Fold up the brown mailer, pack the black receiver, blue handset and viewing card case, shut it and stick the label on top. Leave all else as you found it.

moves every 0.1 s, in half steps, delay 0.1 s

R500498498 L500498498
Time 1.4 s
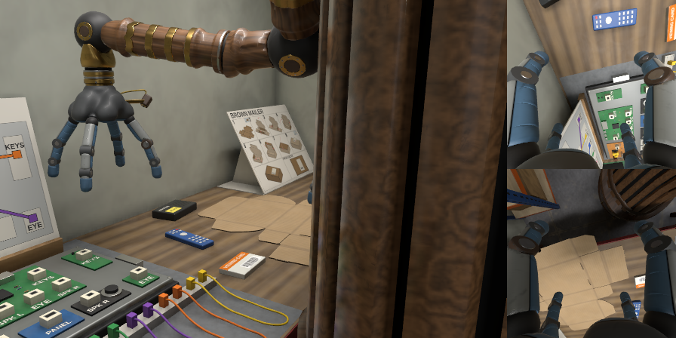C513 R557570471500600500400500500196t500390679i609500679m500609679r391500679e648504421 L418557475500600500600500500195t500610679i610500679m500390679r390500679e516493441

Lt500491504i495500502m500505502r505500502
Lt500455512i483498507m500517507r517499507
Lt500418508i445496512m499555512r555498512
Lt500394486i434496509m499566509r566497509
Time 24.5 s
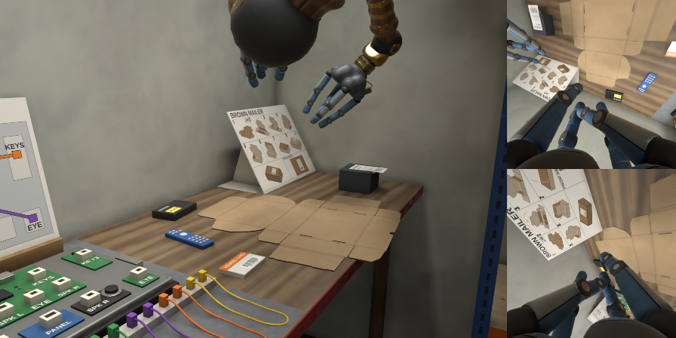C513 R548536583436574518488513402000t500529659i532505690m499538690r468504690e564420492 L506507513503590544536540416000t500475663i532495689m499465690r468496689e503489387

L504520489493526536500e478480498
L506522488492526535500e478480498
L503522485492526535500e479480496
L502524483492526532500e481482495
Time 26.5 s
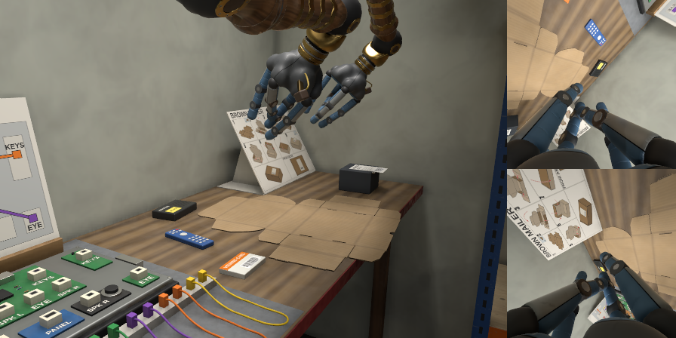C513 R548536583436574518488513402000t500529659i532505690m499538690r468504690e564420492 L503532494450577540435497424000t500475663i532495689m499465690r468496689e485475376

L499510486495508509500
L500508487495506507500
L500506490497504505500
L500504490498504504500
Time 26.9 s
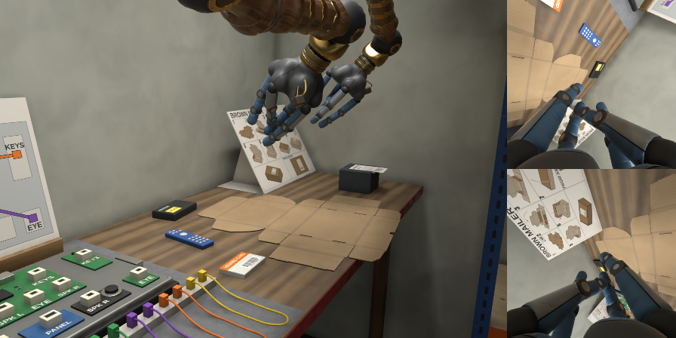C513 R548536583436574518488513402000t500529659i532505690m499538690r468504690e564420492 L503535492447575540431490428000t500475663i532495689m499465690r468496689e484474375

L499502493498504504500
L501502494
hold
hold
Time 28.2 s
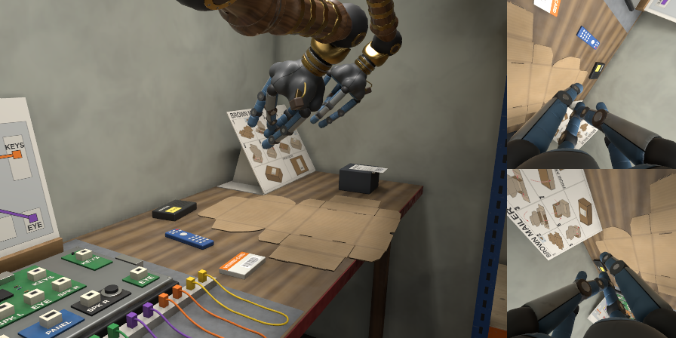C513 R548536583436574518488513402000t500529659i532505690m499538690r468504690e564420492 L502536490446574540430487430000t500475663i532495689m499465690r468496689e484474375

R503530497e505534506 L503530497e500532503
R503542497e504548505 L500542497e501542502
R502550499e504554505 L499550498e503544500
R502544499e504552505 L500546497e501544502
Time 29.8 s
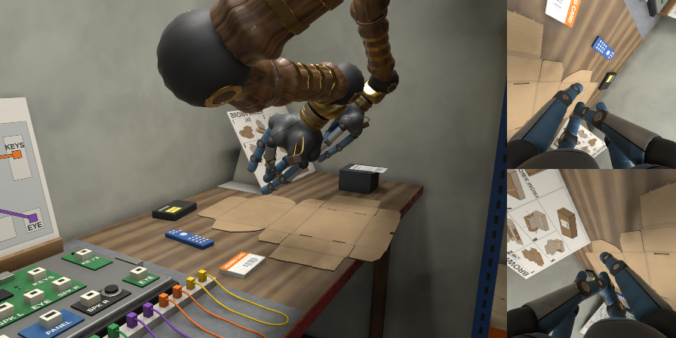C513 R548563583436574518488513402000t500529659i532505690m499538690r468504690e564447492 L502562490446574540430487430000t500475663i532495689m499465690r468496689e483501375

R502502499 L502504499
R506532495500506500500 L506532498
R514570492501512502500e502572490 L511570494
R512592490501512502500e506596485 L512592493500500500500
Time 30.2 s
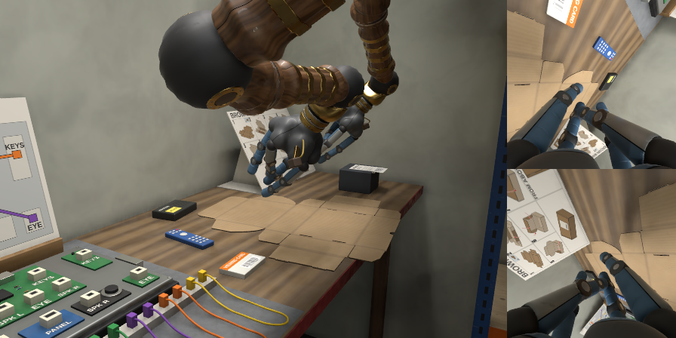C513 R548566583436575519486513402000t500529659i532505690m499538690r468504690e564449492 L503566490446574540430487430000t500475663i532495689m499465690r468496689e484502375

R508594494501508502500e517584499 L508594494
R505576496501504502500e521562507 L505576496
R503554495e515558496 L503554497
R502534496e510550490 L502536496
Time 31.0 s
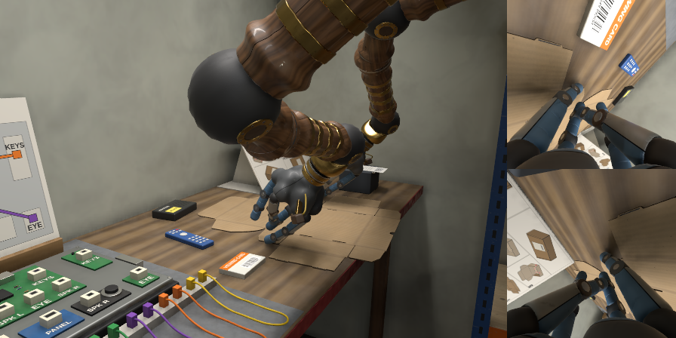C513 R550592582436574523480513403000t500529659i532505690m499538690r468504690e568474489 L505593489446574540430487430000t500475663i532495689m499465690r468496689e492512374

hold
L499502498i506500502
Ri505500501 Li507500502
Li509500502
R495500491i507500501 L502500506i507500502
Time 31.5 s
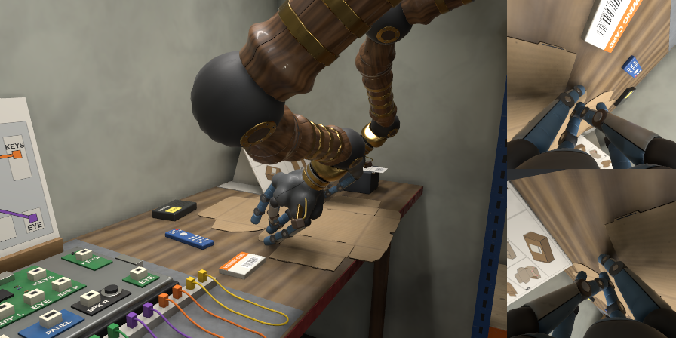C513 R550594582437574523480513403000t500529659i527505688m499538690r468504690e569476489 L505594489447575540430487430000t500475663i526495688m499465690r468496689e493512374

R492498483i509500502 L507498512i509500502
R492496483i509501502 L508500514i509498502
R494498487498500501500i508502502 L507500512
R499498496489500506500i508503502 L504498502511500494500i510496502
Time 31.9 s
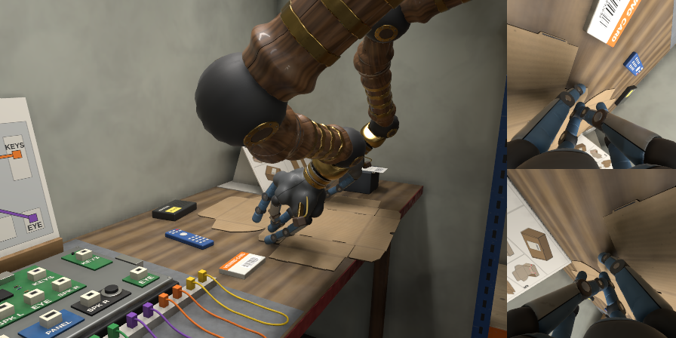C513 R549594579437574523480513403000t500529659i529503689m499538690r468504690e567475487 L506594491446574540430487430000t500475663i528498689m499465690r468496689e494513376

R504498505476500512500i509504502 L499500493526500487500i511494502
R506500508467500516500i509506502 L497500490533500484500i511493502
R506500508465500518500 L497500487533500484500i511492502
R506498508468498515500i509508501 L498500488532500485500i511491501e498516430
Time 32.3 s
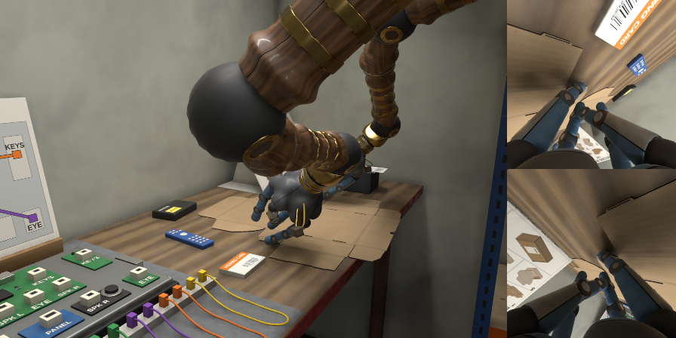C513 R549593581430571511479494402000t500529659i531501690m499538690r468504690e574475496 L505593490453571552430505429000t500475663i530500689m499465690r468496689e493515366

R505498506473498514500i509509501 L500498490530502486500i511490501
R504494502479500512500i508510501 L501494494522502490500
R500498497500500500500i506511501 L502498499500500500500i507488501
Li507488501
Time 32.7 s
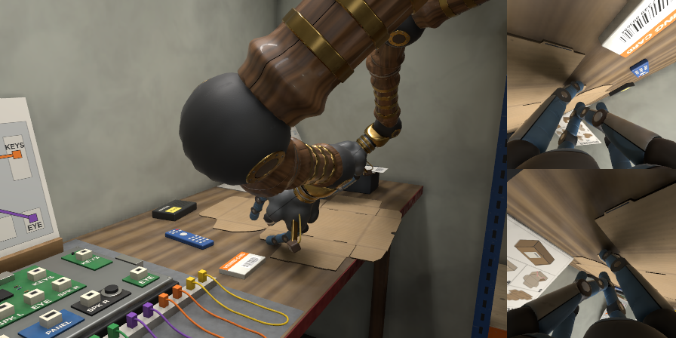C513 R550593582427568503479482404000t500529659i535501690m499538690r468504690e581476503 L504593488458565563431522431000t500475663i535497689m499465690r468496689e493518353

Ri504512500 Li507490501
Ri504511500 Li507489501
Ri503511500
Ri503512500 Li506489501
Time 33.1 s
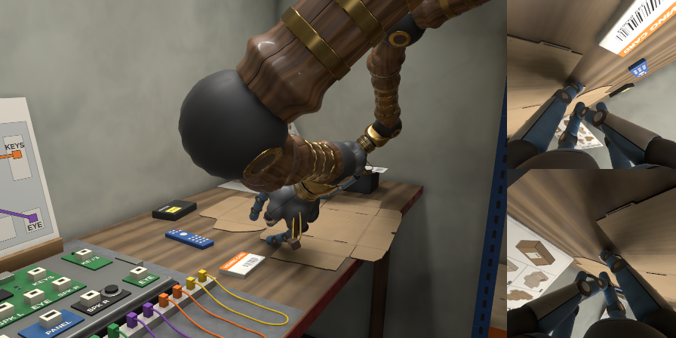C513 R550593582427568503479482404000t500529659i535503690m499538690r468504690e581477503 L504593488457566561430518431000t500475663i534496690m499465690r468496689e492517355

R496500495502498496500i502512499 L504500502497500503500
R495498494508500488500i502513499 L505498503489500506500i506489500
R491496492512502483500 L507496505485500507500
R491494492514504479500i501510500 L505494503482500507500i508491501
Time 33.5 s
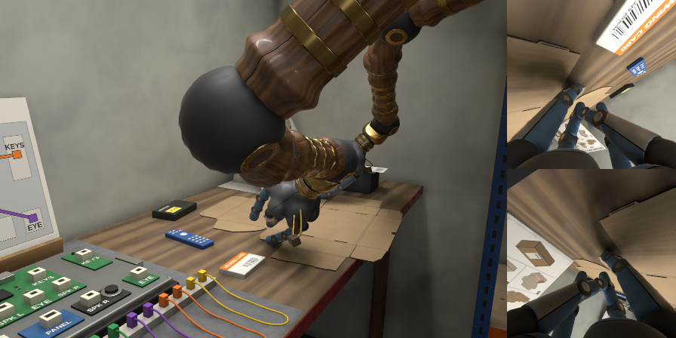C513 R550593583431572507478488403000t500529659i534506690m499538690r468504690e578475501 L504593489454568557430511430000t500475663i533494690m499465690r468496689e492517357

R491496492514504479500 L505494503481500508500i506492500
R491502492514504479500i499507499 L505500503482500509500
R492506493515504477500i501505500 L505506503482498509500i501495499
R492508493515504477500i501504500 L504506502482498509500i506497500
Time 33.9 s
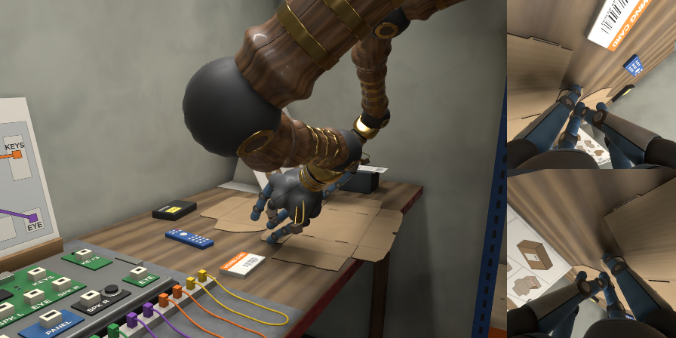C513 R549593582444581517474503403000t500529659i533511690m499538690r468504690e569473491 L505593489450573547429496430000t500475663i532489690m499465690r468496689e491514367

R492506491512502483500i502503500 L503504507487500506500
R492506483i500502499 L507502515494500502500i511498501
R491506482i501501499 L508504517i511499501
R492504483i504502500 L507504515i512498501
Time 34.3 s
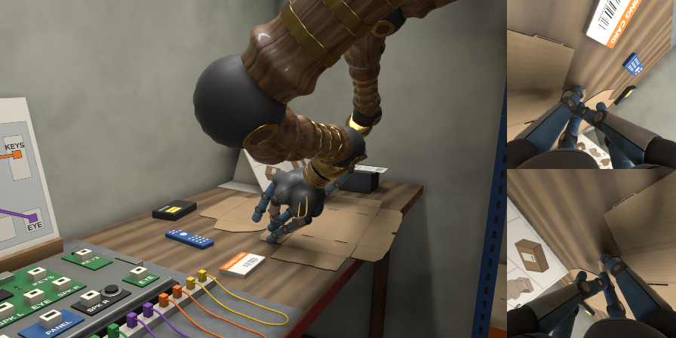C513 R548594581453585524474513404000t500529659i530507689m499538690r468504690e563473482 L506594490447575541429488430000t500475663i528494689m499465690r468496689e493513374

R494504489491500505500 L502502509510500497500i513496500
R497502500476500512500i502507500 L499502498524500491500i513493500e492510458
R501500504467500516500i501509500 L495502491533500487500i512491499
R502500506465500518500i501511500 L495502491536500484500i508490499
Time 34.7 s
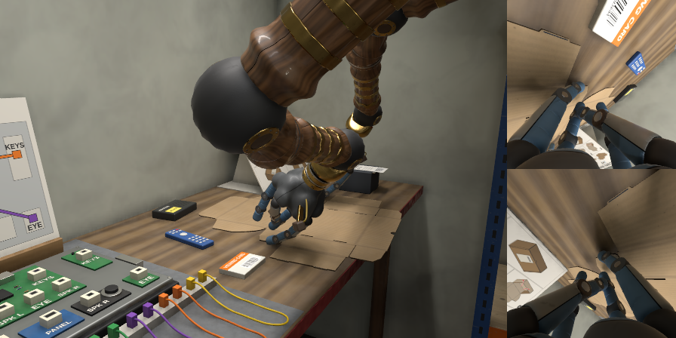C513 R547594580449585515474501404000t500529659i531500689m499538690r468504690e565472485 L506593491450572548429498429000t500475663i533499688m499465690r468496689e493514371

R502498506468500518500 L498500491533500484500i509489500
R503498503470500517500i502513500 L499498493532500485500i508488501
R503494500474500513500i503513500 L502494496524500488500i507487502
R502488496483500508500i503514500 L504490499517502492500i506486502
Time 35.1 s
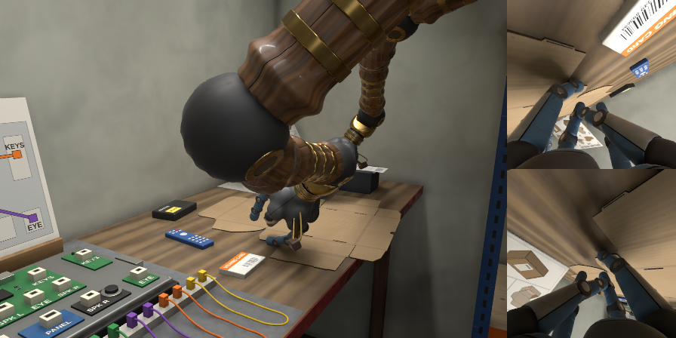C513 R548594582441581497474478406000t500529659i530500689m499538690r468504690e577474500 L504593489457565562431521431000t500475663i535500687m499465690r468496689e493518355

R497484493491500507500i502515500 L507486502512502496500i505485501
R494482489i502516500 L507482505i504484501
R493480485497500503500i503517500e497488503 L508480509i502483500
R491480482i505518500e493484501 L508478514i501482500
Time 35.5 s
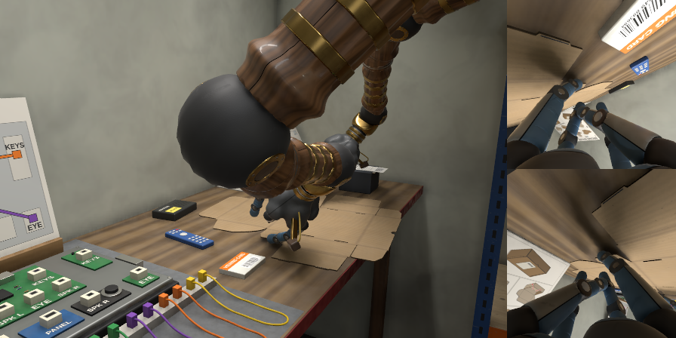C513 R548591582438579494475473407000t500529659i530500689m499538690r468504690e580473504 L505590489459563566431525433000t500475663i539500690m499465690r468496689e492519351

R489482480i506519500 L510478515
R488486479i508520501 L511482517i501481500
R489492480i509521501 L511488517i501480499
Ri511521501 Li501479499
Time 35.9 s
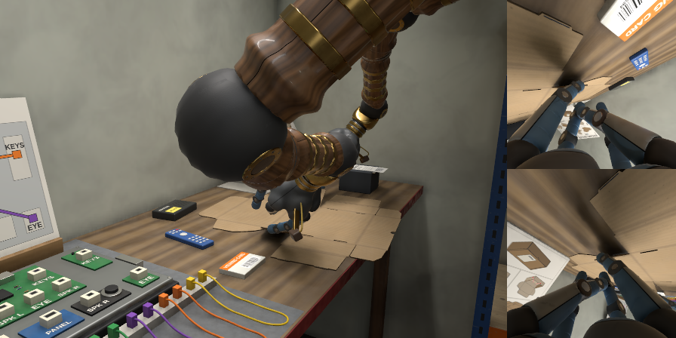C513 R548586580439579494475473407000t500529659i525502688m499538690r468504690e577469502 L506586491459563566431525433000t500475663i532500689m499465690r468496689e492517352

Ri516521501 Li504478499
Ri517519501 Li509479501
Ri518518501 Li514482502
Ri520517502 Li515486503
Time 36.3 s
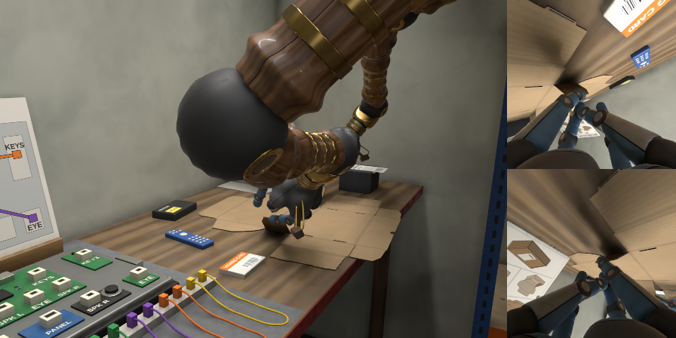C513 R548585580439579493475473407000t500529659i522507688m499538690r468504690e577468502 L506585491460563566431526433000t500475663i517488685m499465690r468496689e492517353

Ri522515502 Li519490504
Ri524514502 Li523491504
Ri515511499 Li516497502
Ri506502500 Li514500502m500503499
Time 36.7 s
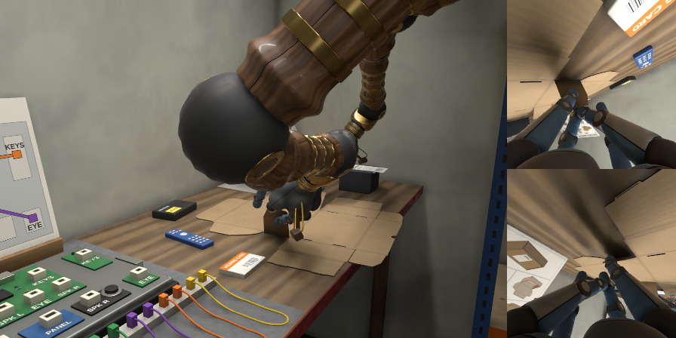C513 R546587579438578492476472407000t500529659i534519689m499538690r468504690e576469502 L506586492460563567431527433000t500475663i531479688m499465690r468496689e492518353

R500486490504498499500i506499500 L504486505495502504500i514502502m500504499
R495466481518492493500i512496501 L510468522485508510500i513503502m500505499
R488458476524488491500i513495501 L512460531479512512500i511504502m500503500
R487472474521482494500i512496500 L513472526482512509500i510505501m500502500
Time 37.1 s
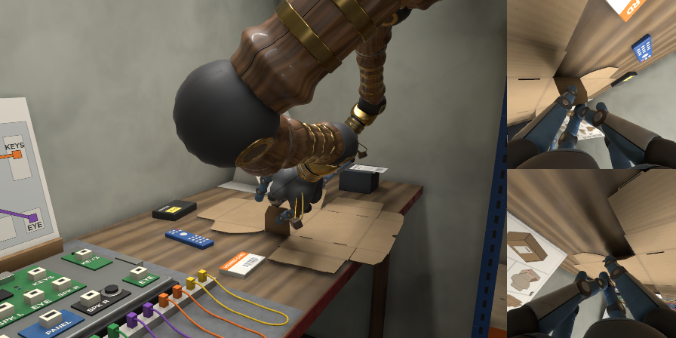C513 R546582577441580497479481404000t500529659i536516690m499538690r468504690e572466497 L508582496459566564427518434000t500475663i539483690m499466690r468496689e490515358

R490486475515478496500i505500499 L512484521486510508500i508505501
R491490476512476496500i506499498 L511488520489510509500i506504500m500501500
R491490476512476496500i505498498 L513490520489510506500i505504500e491470543
R491490476513476497500i503498499 L511490520489510506500i504505500m500504499
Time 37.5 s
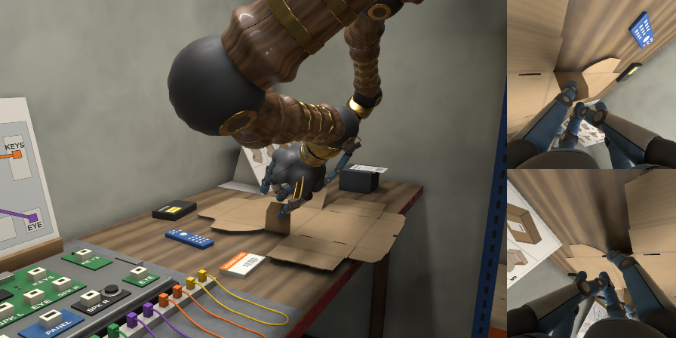C513 R543580572444583497495493400000t500529659i544512689m499538690r468504690e565463489 L510579500460570560421506439000t500475663i543491691m499464691r468496689e487508369

R487490467512474498500i499497500 L514490527491516505500i503504499
R479494448504470499500i496496500 L523494545495526504500i502502499
R472504436500466500500i494496500 L529504556498532501500i501500498m500502500
R473520437500466500500i493498500e497522487 L529518556502532499500i500499498m500502499
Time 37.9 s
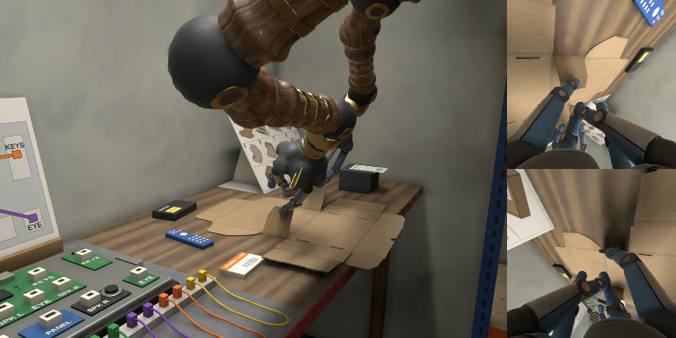C513 R539578563447584491517500401000t500529659i544505689m499538690r468504690e561464482 L514578509467571561412500452000t500475663i543497691m499465690r468496689e486502378

R475532443498470501500i494501500e502528490 L527530550502530499500i497498499m500504499
R481536457498478501500i494501500e507532497 L522536537502524499500i494498500m500504499
R488536469500484500500i494502500e510530502 L514536524502518499500i493499500
R492534478500488500500i495502500 L510536515500514500500i494499500
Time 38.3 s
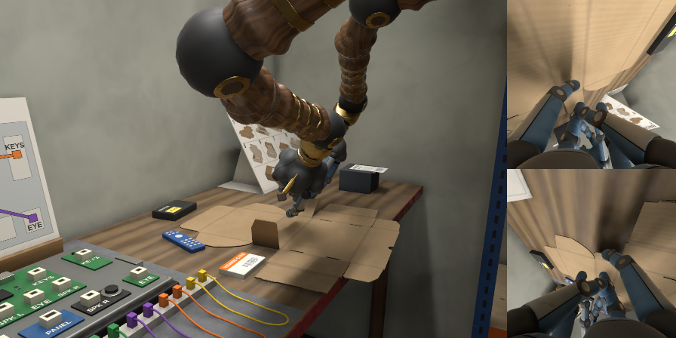C513 R534586552450584480537500407000t500529659i538504689m499538690r468504690e560468478 L520585520480571567404500471000t500475663i539495690m499465690r468496689e487499386

R497528484498492501500i495502500 L506530508500510500500i494500500
R498518491i496502500 L505520503
R499512496i495501499 L503512500
hold
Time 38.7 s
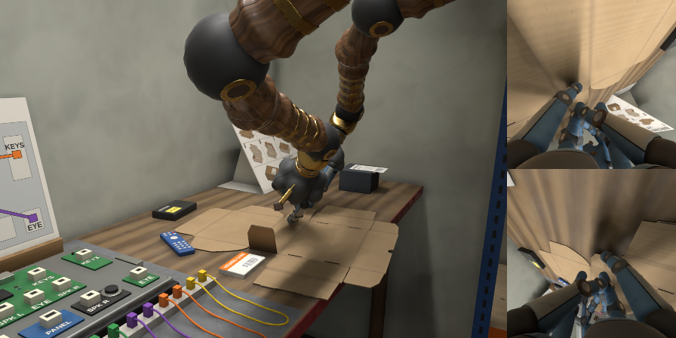C513 R533591549451584477541499409000t500529659i533505690m499538690r468504690e561473479 L521591522484571568403500476000t500475663i533495690m499465690r468496689e489500388

Ri497501500
hold
hold
Ri495500499 Lm500502499
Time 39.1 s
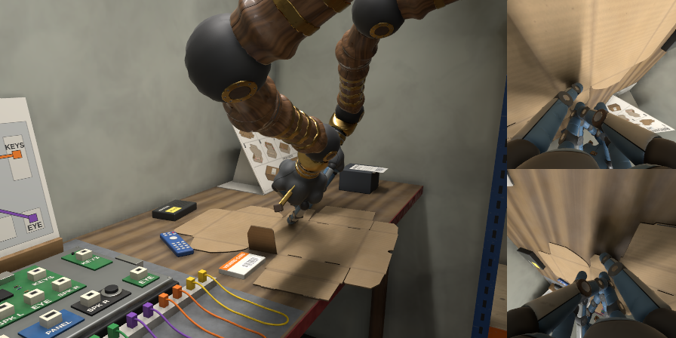C513 R533592549451584477541499409000t500529659i530506690m499538690r468504690e562473479 L521591522484571568403500476000t500475663i532495690m499465690r468496689e489500388

R504482505500504500500i494500498 L498484491500494500500
R511452520500516500500i493500498 L491452479500484500500
R519436536500526500500i504500500 L484434461500474500500m500502500e482492478
R528444554500532500500i508500502 L475444443500468500500e485502468
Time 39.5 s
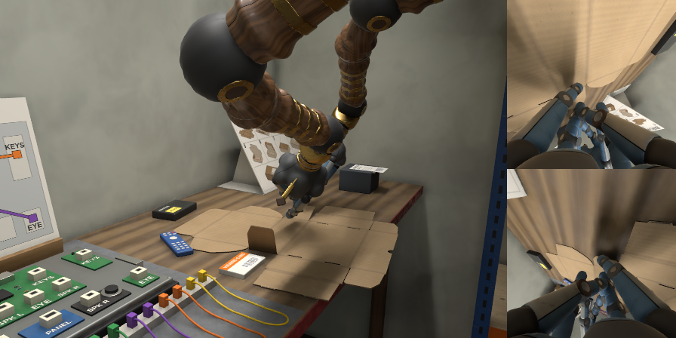C513 R535585552449584481533499406000t500529659i523506688m499538690r468504690e560470478 L519585519478571566405501468000t500475662i532495690m499466690r468496689e488500386

R534462568500534500500 L469464433500464500500e494518461
R536480574500536500500 L467480429500462500500e502526460
R540492566503536497500 L477492426497466503500
R546498545507534497500 L500502423488472507500
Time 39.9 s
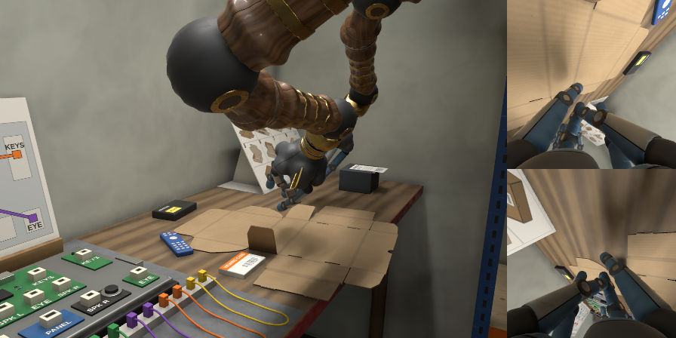C513 R542578568446584495507499400000t500529659i532506690m499538690r468504690e561463484 L512578504462572558417501445000t500475663i532495690m499465690r468496689e486503377

R554500529513532497500 L516504421485476510500
R559502522515530496500e492496486 L527506419486478511500
R569506522515528496500 L534506421488480510500
R580508520514522499500 L541508423489482509500e521524504
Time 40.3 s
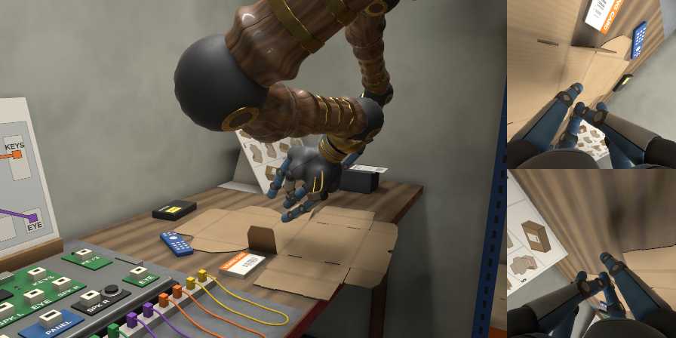C513 R554579576449585515483508402000t500529659i532506690m499538690r468504690e561462483 L515578486449574544427491432000t500475663i532495690m499465690r468496689e488508373

R592510516511514501500 L545510428492486506500e521524501
R597510509510506502500 L549512430494488505500e523526494
R597512506508500504500 L548512428494488505500e526530494
R596514505508498504500 L548514428494488505500e526530494
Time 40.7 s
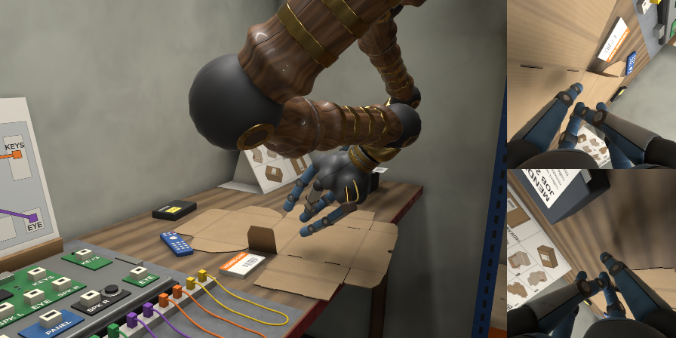C513 R574581580450583527475515405000t500529659i532506690m499538690r468504690e563465486 L524581470442574535435485426000t500475663i532495690m499465690r468496689e492513372

R587526507505498503500 L541528433495490504500
R567546513505498503500 L526548446497492503500
R542550515 L511550463
R518526506 L503526482498498501500
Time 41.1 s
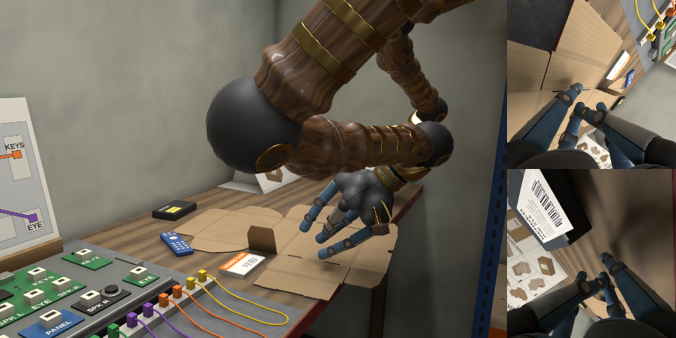C513 R592589582448580529476519405000t500529659i532506690m499538690r468504690e572474494 L531588457439573530440481422000t500475663i532495690m499465690r468496689e497519368

R504504499
hold
hold
hold
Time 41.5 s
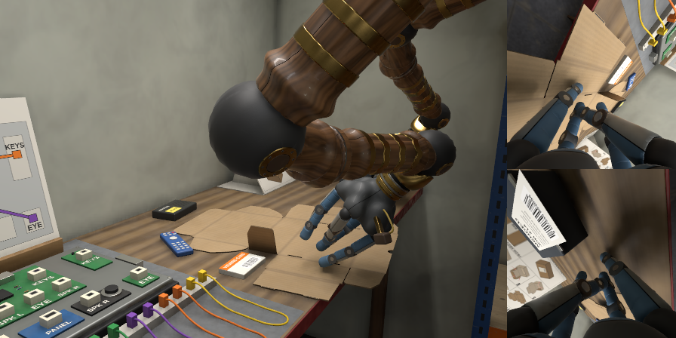C513 R593591583448580529476519405000t500529659i532506690m499538690r468504690e574477495 L531590455438573529441481422000t500475663i532495690m499465690r468496689e498520367

hold
R500496497
R499494496
hold
hold
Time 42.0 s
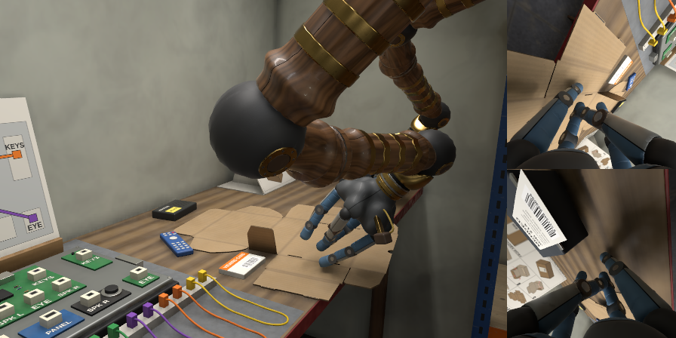C513 R593591583448580529476519405000t500529659i532506690m499538690r468504690e574477495 L531590455438573529441481422000t500475663i532495690m499465690r468496689e498520368

hold
R485468471 L480468475
R466442448 L458442451
R436444452500494503500 L434454437500498500500
R414464469498490507500 L416478437500496500500
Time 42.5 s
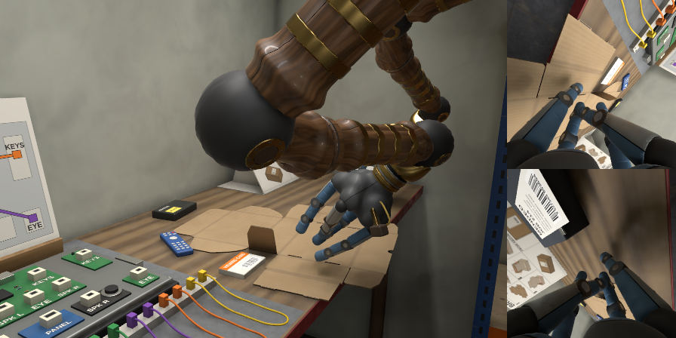C513 R589585578448580530475519405000t500529659i532506690m499538690r468504690e568472490 L527584451438573529440481422000t500475663i532495690m499465690r468496689e493517363

R405482487496488508500 L410492442
R404492495495488507500 L415502445498496501500
R402494499498488507500 L428524452
R402492499498488507500 L444544463
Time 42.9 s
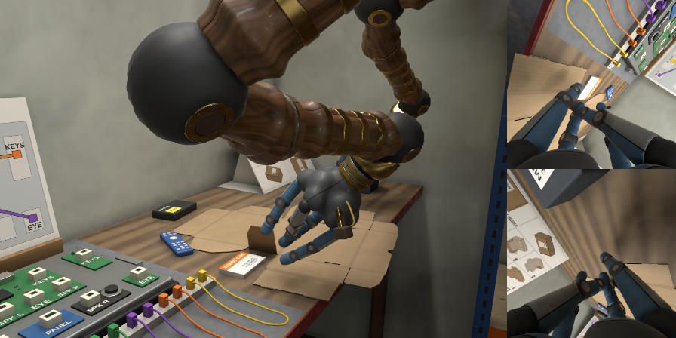C513 R568580573442578523482516403000t500529659i532506690m499538690r468504690e563467484 L508582437438573528442481421000t500475663i532495690m499465690r468496689e481506346

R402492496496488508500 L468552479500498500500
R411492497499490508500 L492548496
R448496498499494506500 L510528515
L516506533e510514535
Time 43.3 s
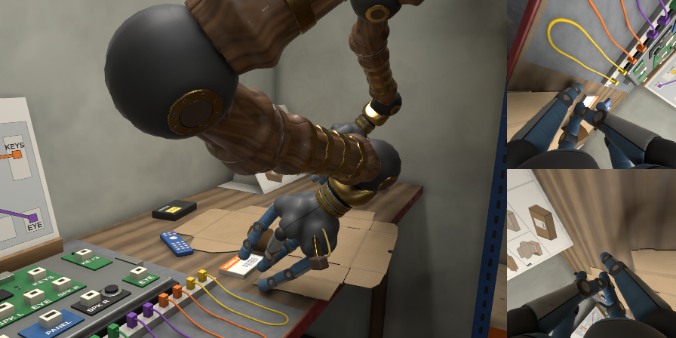C513 R546578573436575517490514401000t500529659i532506690m499538690r468504690e561465482 L500593433437573527443481420000t500475663i532495690m499465690r468496689e481505340

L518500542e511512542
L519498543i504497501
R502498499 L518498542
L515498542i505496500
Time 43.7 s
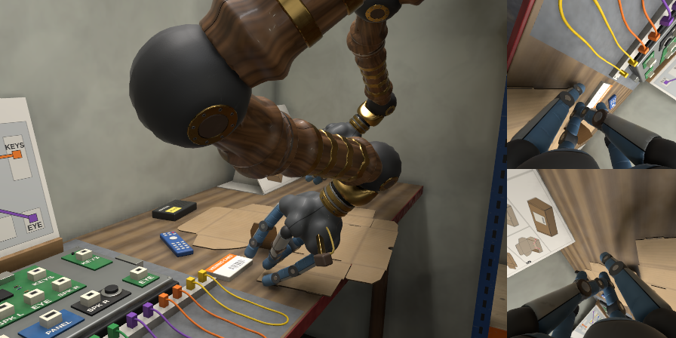C513 R544578573435574516491513401000t500529659i532506690m499538690r468504690e561465482 L503594441437573527443480420000t500475663i529497689m499465690r468496689e483508348

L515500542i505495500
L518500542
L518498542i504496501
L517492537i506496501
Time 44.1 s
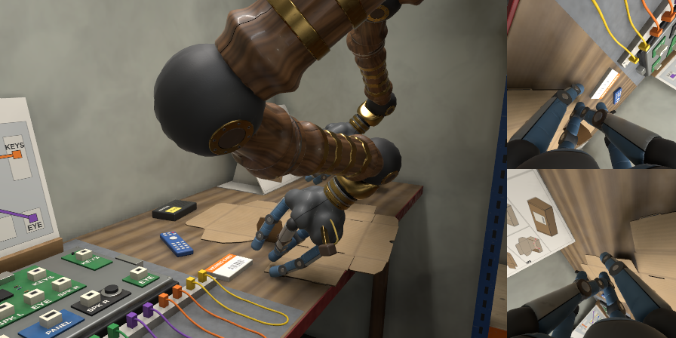C513 R544578573435574516491513401000t500529659i532506690m499538690r468504690e561465482 L506594450437573526443480420000t500475663i530495688m499465690r468496689e487512356

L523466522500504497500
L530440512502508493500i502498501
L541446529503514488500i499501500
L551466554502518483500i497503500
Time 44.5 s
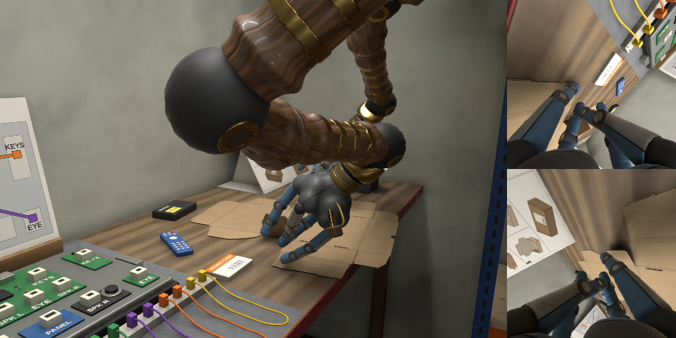C513 R544578573435574516491513401000t500529659i532506690m499538690r468504690e561465482 L512587456440575528440482422000t500475663i536492690m499465690r468496689e487511360

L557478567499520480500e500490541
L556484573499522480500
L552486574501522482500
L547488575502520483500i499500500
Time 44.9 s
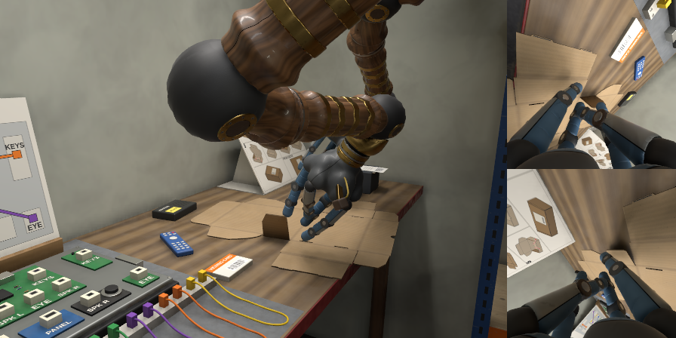C513 R544578573435574516491513401000t500529659i532506690m499538690r468504690e561465482 L524581471456582536428491432000t500475663i533495690m499465690r468496689e488509368

L538496580503516485500m500502499
L525504585501512489500
L512512588502506493500m500502499e522490562
L502518588m500502500
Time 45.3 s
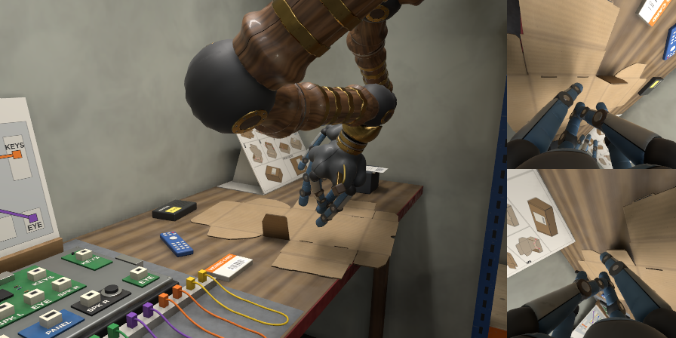C513 R544578573435574516491513401000t500529659i532506690m499538690r468504690e561465482 L533581489469586540420499441000t500475662i532495690m499466690r468496689e491509379

L496522588502502499500
L497520582
L496510549
Lm500503499
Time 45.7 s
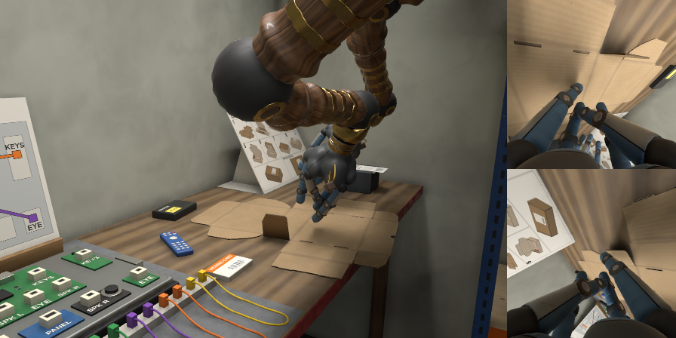C513 R544578573435574516491513401000t500529659i532506690m499538690r468504690e561465482 L533586509471587540419500441000t500475662i532495690m499465690r468496689e498507394

hold
hold
L502500499
hold
